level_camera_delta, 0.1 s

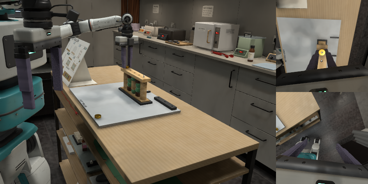R -231 219 607, 0 100 0, -18 0 -98, 128. L -55 327 1423, 0 100 0, 79 0 61, 28. Base. Camera 493, 1 32 95, 100 -3 0

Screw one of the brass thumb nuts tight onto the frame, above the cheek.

R500500500 L499500500500555501472 B500500500
